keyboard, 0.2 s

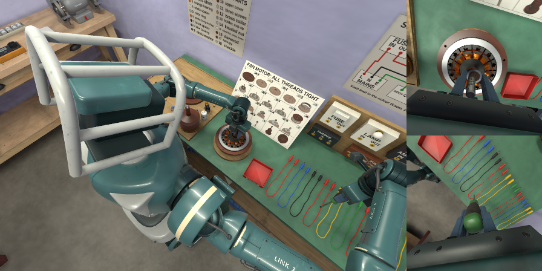R 440 656 154, 0 100 0, 94 0 35, 29. L 135 815 502, 0 100 0, 74 0 -67, 32. Base. Camera 928, -3 85 52, 100 3 0

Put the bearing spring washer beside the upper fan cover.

R> x28 L> a1 r8 w2 x10
